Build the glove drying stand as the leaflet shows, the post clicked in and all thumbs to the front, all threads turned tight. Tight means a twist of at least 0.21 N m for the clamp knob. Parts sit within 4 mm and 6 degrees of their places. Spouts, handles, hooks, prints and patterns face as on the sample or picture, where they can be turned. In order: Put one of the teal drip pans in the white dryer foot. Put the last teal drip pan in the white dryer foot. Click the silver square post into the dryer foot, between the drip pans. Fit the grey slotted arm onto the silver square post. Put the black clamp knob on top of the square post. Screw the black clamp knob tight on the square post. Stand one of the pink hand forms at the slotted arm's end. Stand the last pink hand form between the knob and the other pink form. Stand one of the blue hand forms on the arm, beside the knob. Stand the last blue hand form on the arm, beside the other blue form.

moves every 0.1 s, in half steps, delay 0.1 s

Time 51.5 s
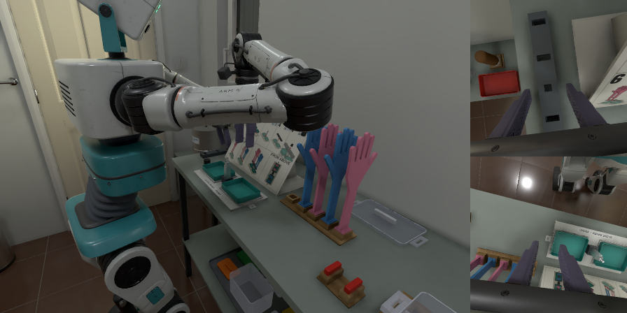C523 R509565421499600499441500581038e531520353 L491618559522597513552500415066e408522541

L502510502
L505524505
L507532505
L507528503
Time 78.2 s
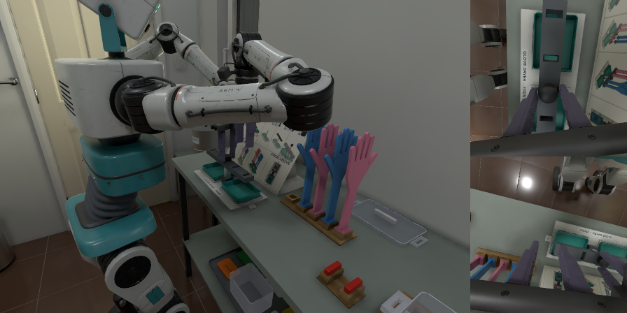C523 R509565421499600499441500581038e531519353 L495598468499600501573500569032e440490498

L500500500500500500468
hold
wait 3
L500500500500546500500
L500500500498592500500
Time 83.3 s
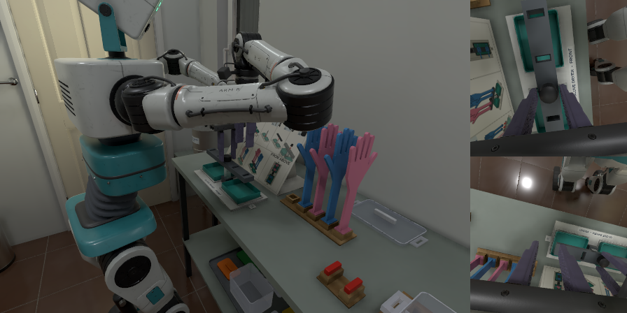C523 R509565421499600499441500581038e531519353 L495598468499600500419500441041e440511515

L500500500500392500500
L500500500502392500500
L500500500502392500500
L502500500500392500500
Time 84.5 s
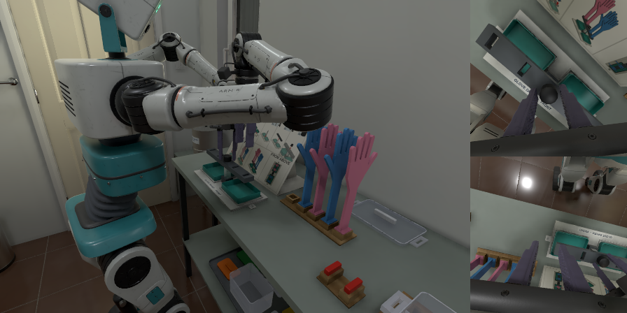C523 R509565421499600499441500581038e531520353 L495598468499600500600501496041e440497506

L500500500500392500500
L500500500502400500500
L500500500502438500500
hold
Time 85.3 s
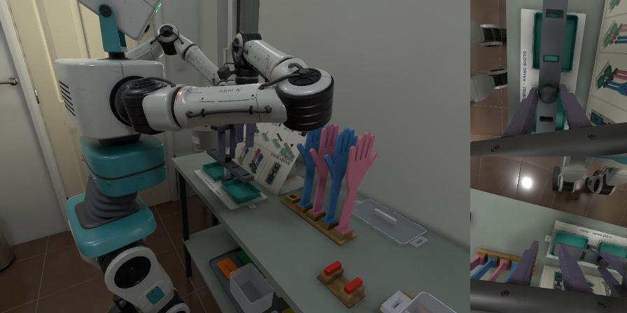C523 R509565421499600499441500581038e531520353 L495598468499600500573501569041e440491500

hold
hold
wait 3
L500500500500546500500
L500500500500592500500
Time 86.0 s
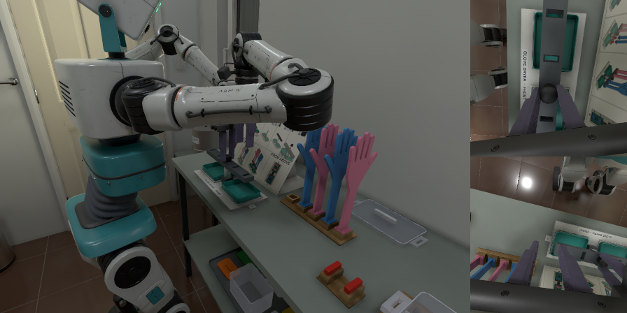C523 R509565421499600499441500581038e531520353 L495598468499600500573501569031e440491500

L500500500500608500500
L500500500500608500500
L500500500498608500500
L500500500498608500500
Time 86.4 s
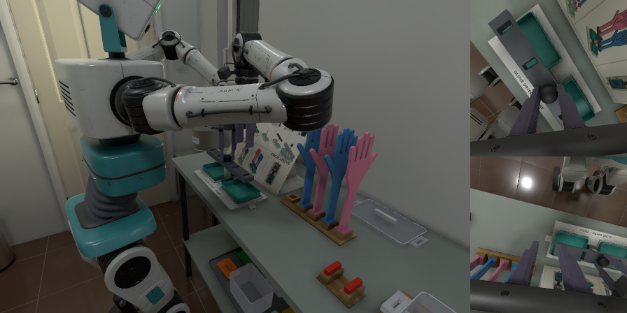C523 R509565421499600499441500581038e531520353 L495598468499600501600501500031e440496505

L500500500498608500500
L500500500498608500500e500520516
L500500500498608502500
L500500500498608502500
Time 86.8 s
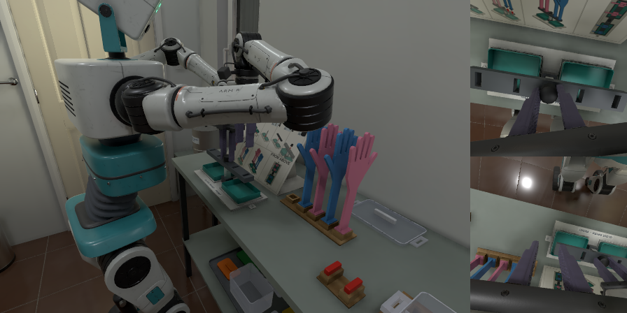C523 R509565421499600499441500581038e531520353 L495598468500600501568501427031e440502509

L500500500498608500500
L500500500500610500500
L500500500500610500500
L500500500498608502500
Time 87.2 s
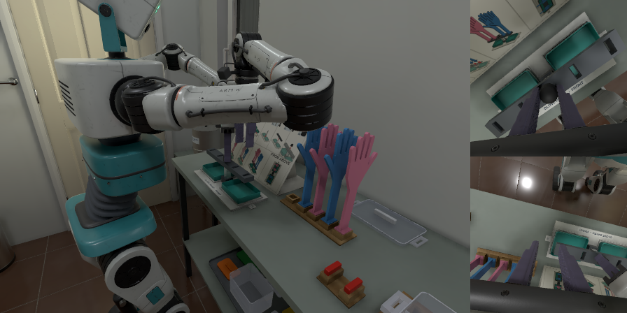C523 R509565421499600499441500581038e531520353 L495598468500600501482501402031e440508513

L500500500498608502500
L500500500498608500500e499512506
L500500500498608500500
L500500500498608502500
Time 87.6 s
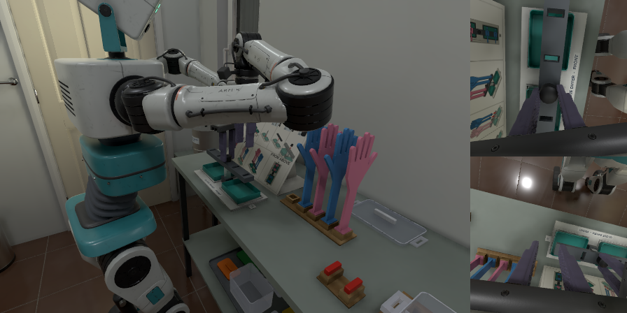C523 R509565421499600499441500581038e531519353 L495598468500600501422500438031e440511514

L500500500498608502500
L500500500498610502500
L500500502498610502500
L500500502498608502500
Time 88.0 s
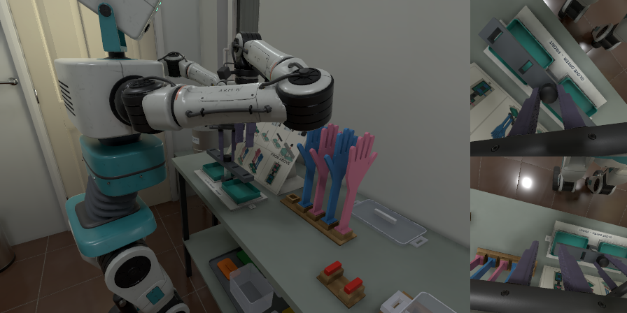C523 R509565421499600499441500581038e531519353 L495598468500600501403500526031e440515516

L500500502500608502500
L500500502500608502500e503506497
L500500502500608502500
L500500502500608502500
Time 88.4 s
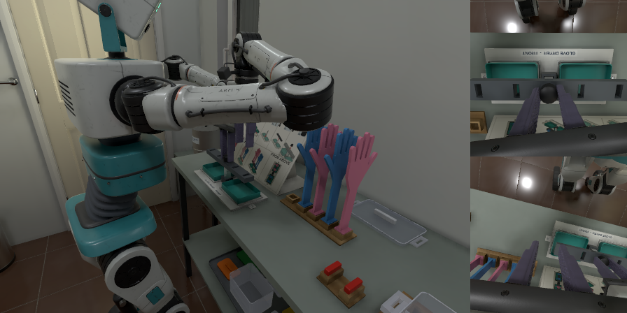C523 R509565421499600499441500581038e531520353 L495598468500600500453500588031e439518517

L500500502500608502500
L500500502502600502510
L500500500502564502500
hold
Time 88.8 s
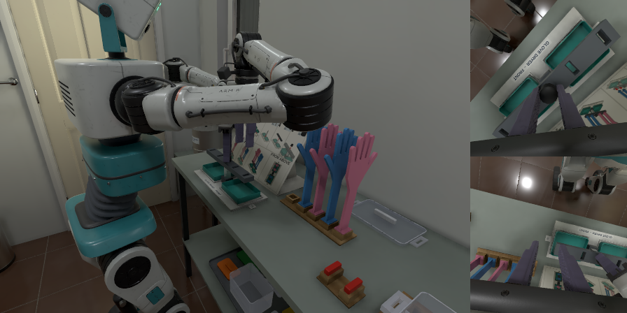C523 R509565421499600499441500581038e531520353 L495598468500600500521500598031e440520517

hold
hold
L500500500500500500500
L500500500500492500500
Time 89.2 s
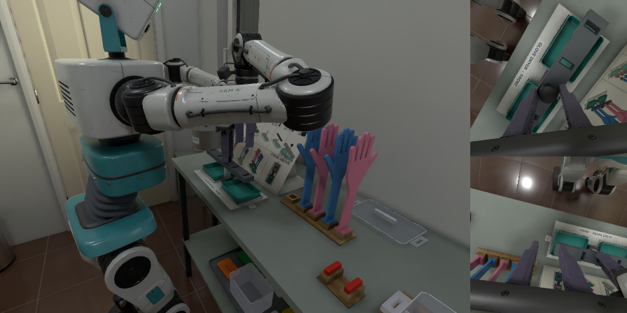C523 R509565421499600499441500581038e531520353 L495598468499600500531500595041e440520517

L500500500500454500500
L500500500500414500500e503490495
L500500500500396500500
L500500500502392500500
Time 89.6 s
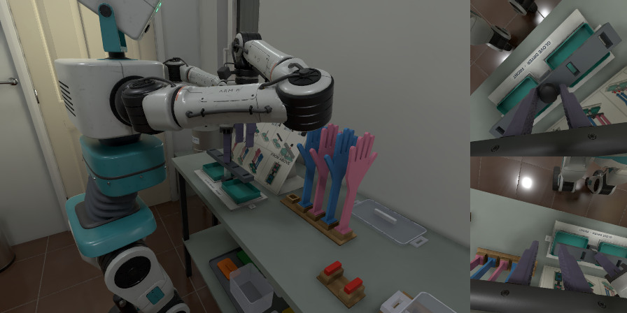C523 R509565421499600499441500581038e531520353 L495598468499600500497500600041e440519517

L500500500502392500500
L500500500500392500500e498484498
L500500500500392500500
L500500500500392500500
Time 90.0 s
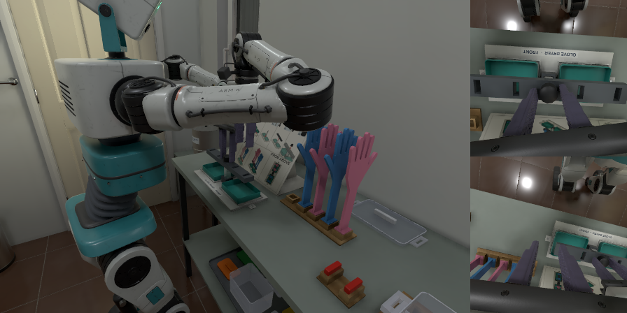C523 R509565421499600499441500581038e531520353 L495598468499600500425499566041e440516516

L500500500500392498500
L498500500502392500500
L500500500502392500500
L502500500500392500500e499480494
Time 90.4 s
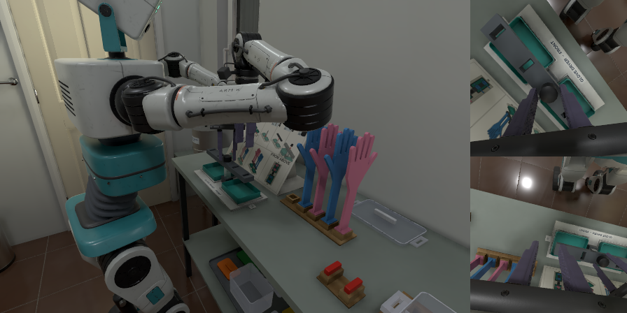C523 R509565421499600499441500581038e531520353 L495599469499600501401499490041e440514515

L500500500500392500500
L500500500502392500500
L500500498502392500500
L500500500500392498500
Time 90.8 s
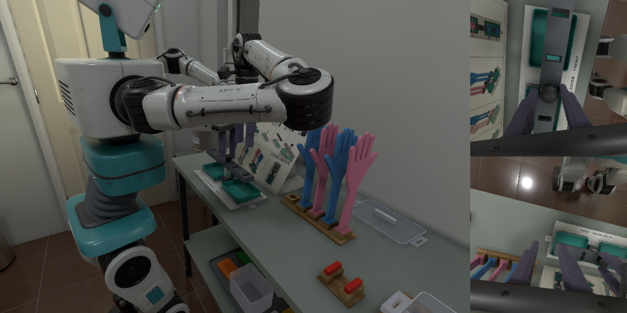C523 R509565421499600499441500581038e531519353 L495599468499600501448500414041e440509513

L500500500500392498500
L498500500500392500500
L500498500502392500500e500472484
L500500500502392500500
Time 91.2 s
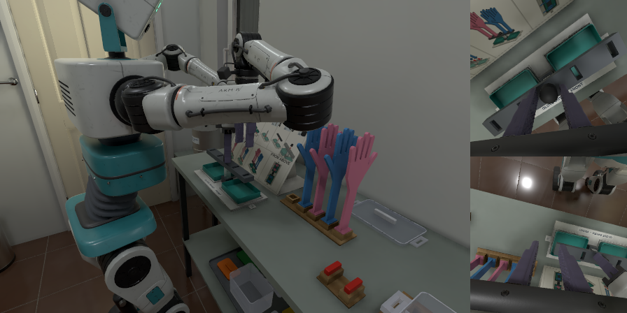C523 R509565421499600499441500581038e531519353 L495599468499600500518500402041e440506512

L500500498500392500500
L500500500500392500500
L500500502502392500500
L500500500502392500500
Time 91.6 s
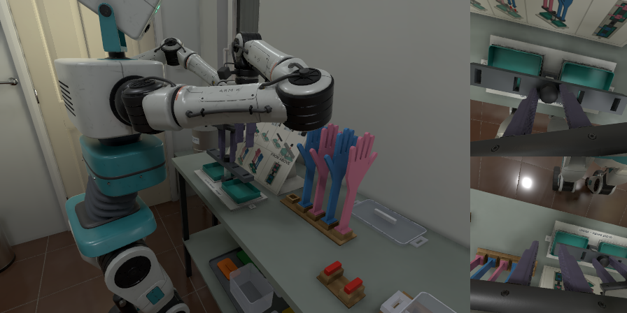C523 R509565421499600499441500581038e531520353 L495599468499600500584501446041e440501509

L500500498500392500500
L500500500500392500500
L500500500500392500500
L500498500500400500500
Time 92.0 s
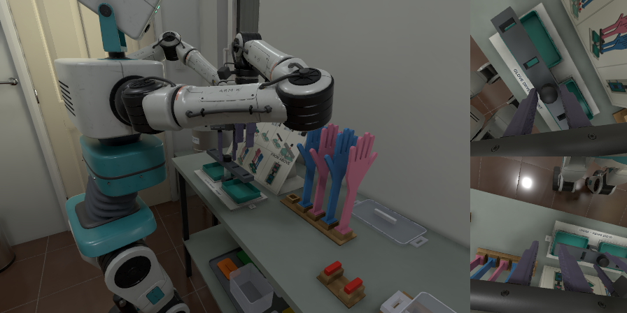C523 R509565421499600499441500581038e531520353 L495599468499600500597501525041e440496504

L500498500500438500500
L500500500
hold
L500500500500500500460
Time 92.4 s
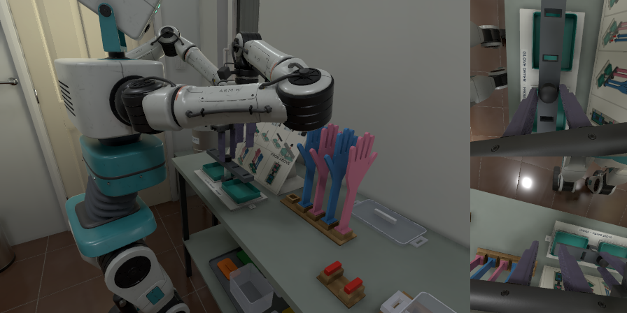C523 R509565421499600499441500581038e531520353 L495598468499600500574501567041e440492501

L500500500500500500460
L500500500500502500460
hold
hold
L500500500500500500490
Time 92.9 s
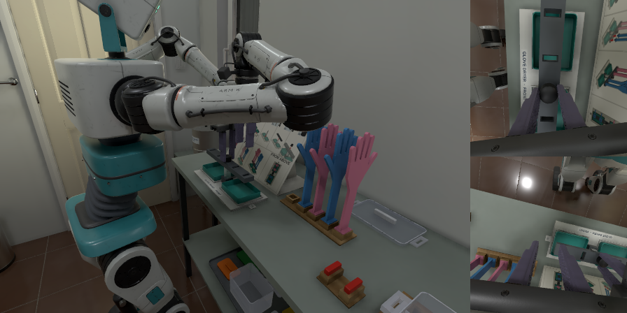C523 R509565421499600499441500581038e531520353 L495598468499600500574501567032e440492501

L500500500500500500490
L500500500500500500490
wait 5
L500500500500542500500
L500500500500586500500
L500500500500600500500
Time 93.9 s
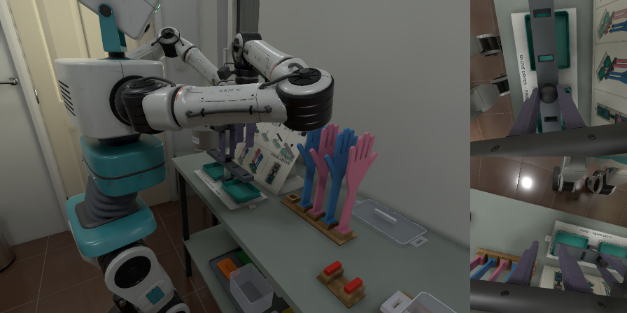C523 R509565421499600499441500581038e531520353 L495598468499600500592501540031e440495503

L500500500500602500500
L500500500500602500500
L500500500498602500500
L500500500498602500500e499518515
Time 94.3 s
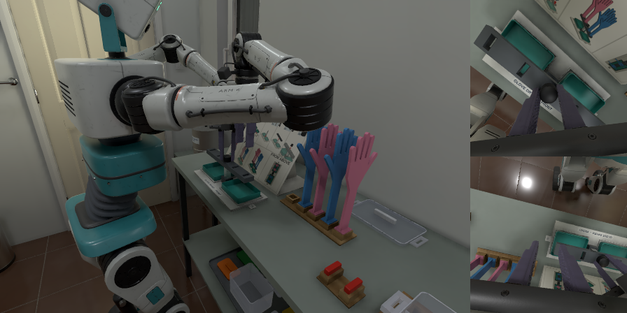C523 R509565421499600499441500581038e531520353 L495598468499600501597501474031e440499507

L500500500500602500500
L500500500500602500500
L500500500498602502500
L500500500498602502500
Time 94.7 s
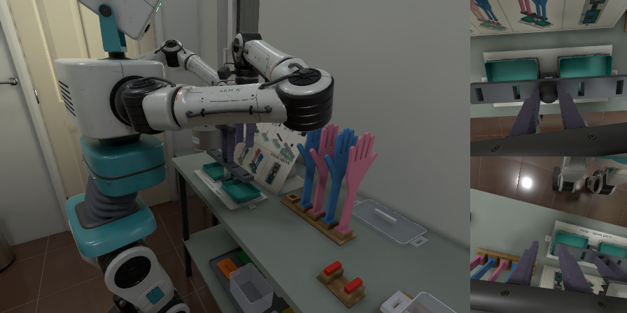C523 R509565421499600499441500581038e531520353 L495599468499600500542501409031e440504511

L500500500498602500500
L500500500500602500500
L500500500500602500500
L500500500498602502500
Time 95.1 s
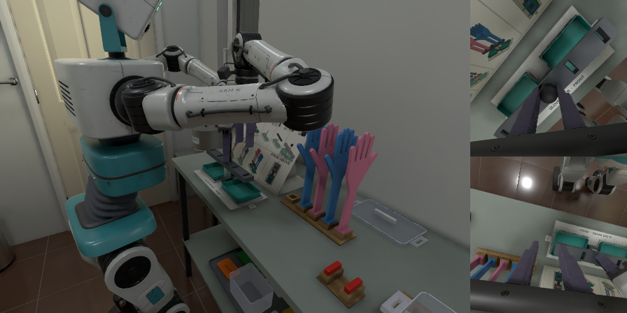C523 R509565421499600499441500581038e531520353 L495599468500600501466500406031e440509514

L500500500498604502500e499514506
L500500500498602500500
L500500500498602502500
L500500500498602502500
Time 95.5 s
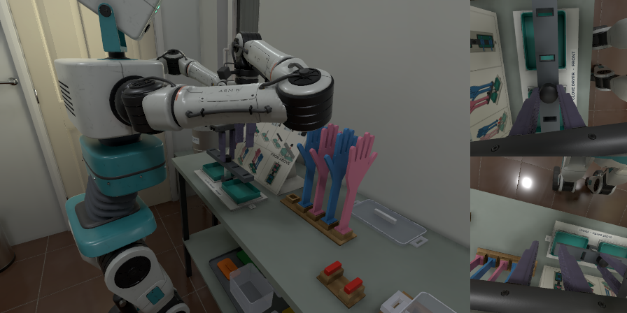C523 R509565421499600499441500581038e531520353 L495599468500600501414500448031e440511515

L500500500498602502500
L500502500498602502500
L500502500498600502500
L500500500498586502500e502506500
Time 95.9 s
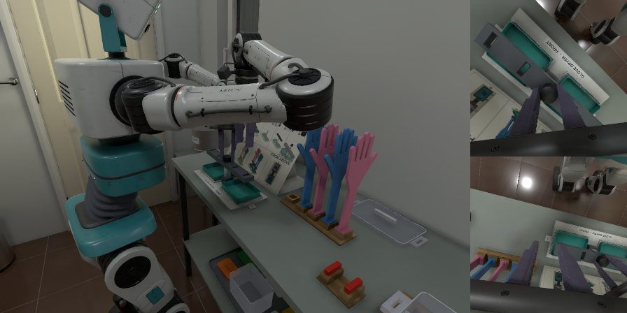C523 R509565421499600499441500581038e531520353 L495599468500600500405500532031e440516516

L500500500500572502500
L500500500500560502500
L500500500500552502500
L500500500500548502500
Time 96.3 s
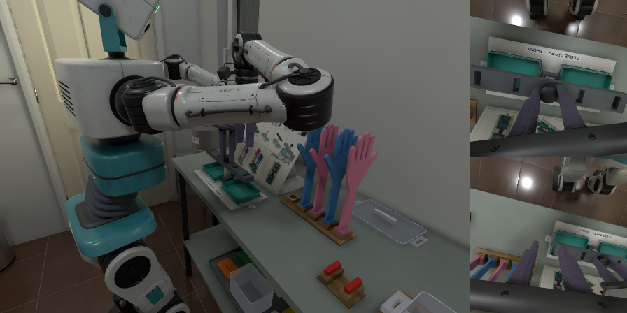C523 R509565421499600499441500581038e531520353 L495599468500600500427500568031e440516517

L500500500500546502500
L500500500502544502500
L498500500500544500500
L498500500500540500500
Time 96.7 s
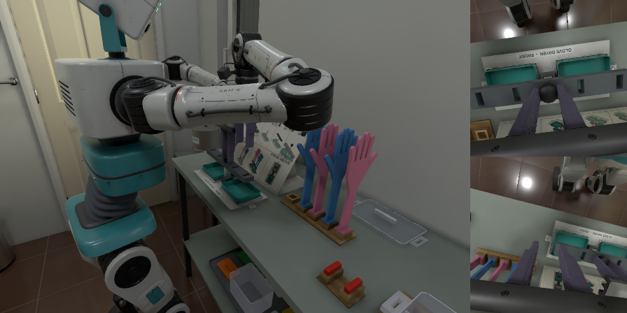C523 R509565421499600499441500581038e531520353 L496599468500600500454500589032e440518517

L498500500500534502500
L498500500500522502500
L498500500500510500500
hold
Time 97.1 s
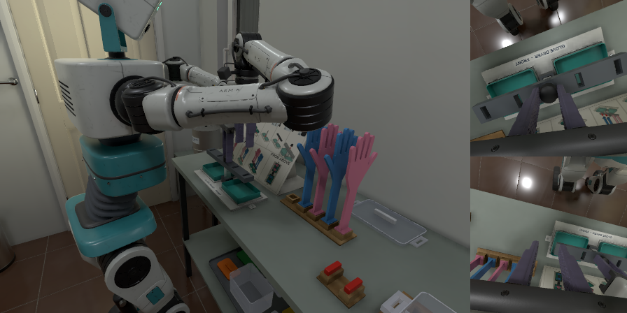C523 R509565421499600499441500581038e531520353 L495599468499600500468500595032e440518517

hold
L500500500500502500522
hold
hold
L500500500500502500500
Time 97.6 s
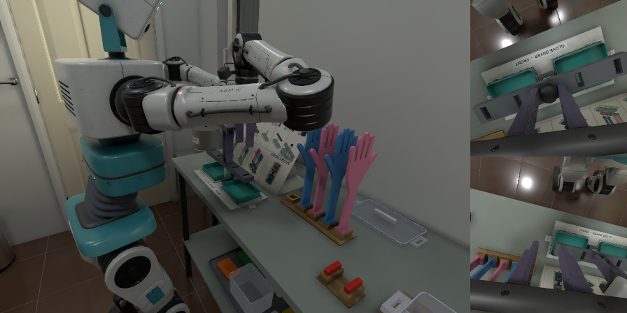C523 R509565421499600499441500581038e531520353 L495599468499600500469500595054e440518517

hold
hold
R507498494502500500500 L500492500
R521496485502502498500 L500474500
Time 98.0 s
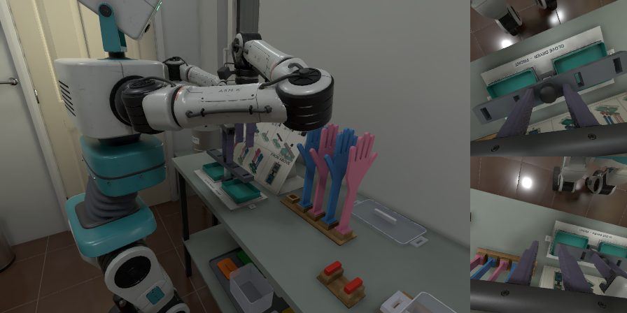C523 R509565421499600500441500580038e531520353 L495599468499600500469500595054e440518517

R545490472506502490500 L500466502
R567480461513504483500 L499470506500498500500
R584470455516506478496 L497474523500494500500
R597464458519506473500 L492474549500490500500
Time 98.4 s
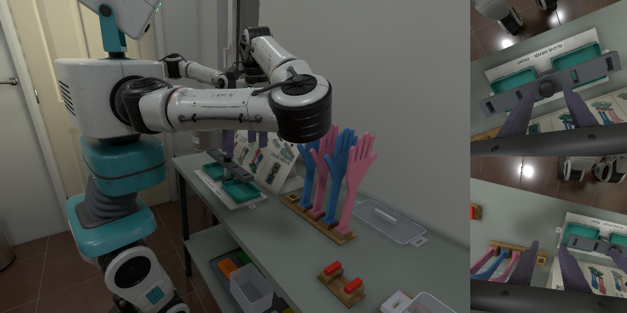C523 R524560413511599508443499582038e525522338 L495591471500600500467500595054e438515518

R603458467518506469495 L488472576500484500500
R606452479516506470500 L484468596500476500500
R603452492516506472500 L485464606500472500500e444476543
R595456502515504476500 L483462610500472502500
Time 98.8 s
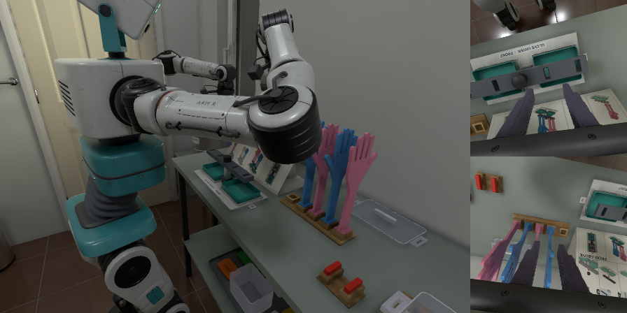C523 R544552408529594519446500584033e519524329 L492585487500600500455500589054e430513525

R579464507512504479500 L482462611500470502500
R556476510509504484500 L479462609500468500500
R530486508506502489500 L479460609502468500500
R511494504 L477460608502466500500
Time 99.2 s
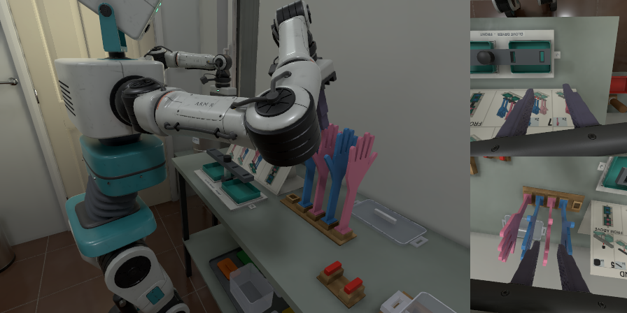C523 R559545409543587526449500586033e518524328 L488575515500600500433500574054e415509535

L474462606502464500500
L473466608502466500500
L472472605500472502500
R500500500 L472478596500478502500
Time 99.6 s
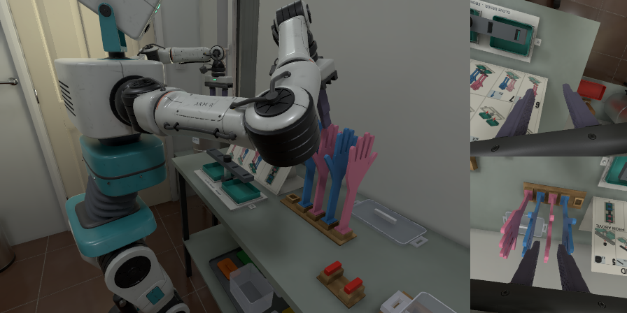C523 R560545409543586526449500586033e518524328 L482568538500600500417500555054e407507538

L477484579502484500500e483494506
L484490557502490500500e488494503
L493494534502494500500e498498500
L497498515e500498500
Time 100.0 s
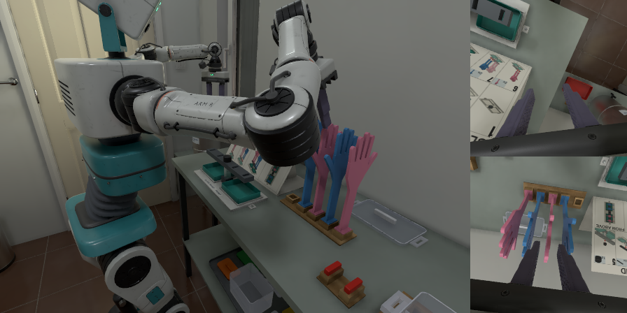C523 R560544409543586526449500586033e518524328 L478565551500600500412500548054e404507539

hold
hold
hold
R507514505
R514530509
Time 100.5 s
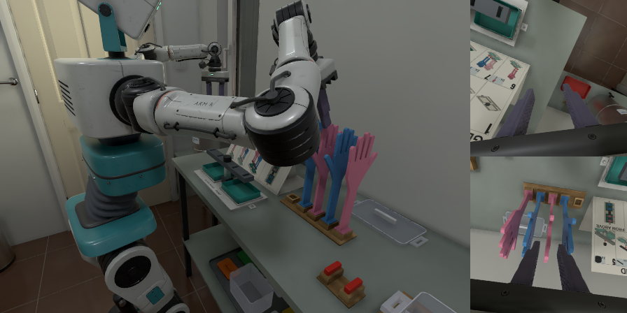C523 R560545409543586526449500586033e518524328 L478565552500600500412500547054e404507539

R523548513
R531560518
R533566521500500500500
R533568521
